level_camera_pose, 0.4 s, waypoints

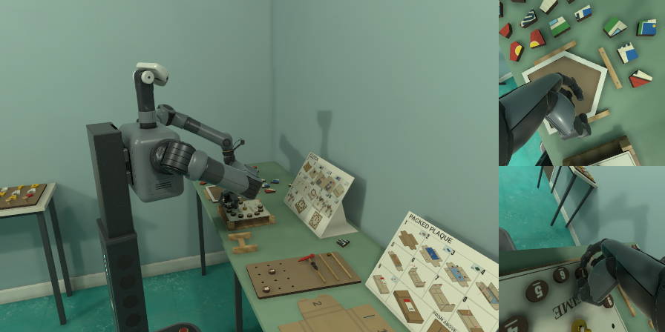R -113 789 1699, 0 100 1, -85 0 53, 10, tips 17 28 107, 25 64 109, 6 45 64, -13 42 57. L -73 722 1951, 41 71 -58, 27 -70 -66, 14, tips 17 -25 107, 26 -68 109, 6 -44 74, -13 -40 67. Base. Camera 830, -1 32 95, 100 2 0
R472697675500600501415500553010t500500500i500500500m500500500r500500500 L482681738541571442527430434014t500500500i500500500m500500500r500500500 B500500500

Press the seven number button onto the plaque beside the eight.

R472699675500600501418500557000t501509497i499491496 Li500501500
